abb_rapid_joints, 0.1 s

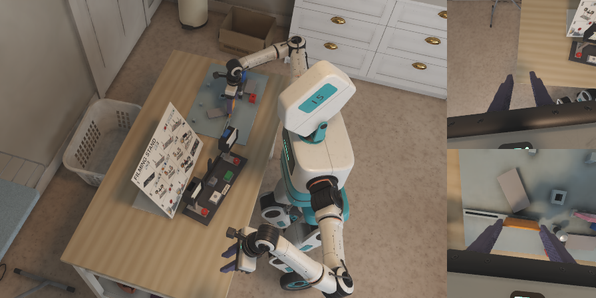R joints 95 102 -102 119 -95 84 40, 298 -479 80, 0 0 -100, -39 -92 0, 86. L joints 135 80 -95 102 -79 102 13, 429 428 381, 43 -8 -90, -20 -98 -1, 39. Torso joints 335. Base. Camera 507 923 1780, -7 -56 -83, -100 10 2
T_ROB_R: MoveAbsJ [94.6,101.5,-102.0,118.7,-94.6,84.0,40.2], vmax, fine, tool0;
T_ROB_R: g_MoveTo 85.5;
T_ROB_L: MoveAbsJ [135.3,80.3,-94.8,102.5,-79.0,101.9,13.1], vmax, fine, tool0;
T_ROB_L: g_MoveTo 38.5;
Set_torso [335.0];
Set_base [0.0,0.0,0.0];

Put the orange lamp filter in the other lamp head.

T_ROB_R: MoveAbsJ [94.8,101.6,-101.6,118.8,-94.4,84.5,40.1], vmax, fine, tool0;
T_ROB_R: g_MoveTo 76.0;
Set_base [-0.2,0.0,0.0];
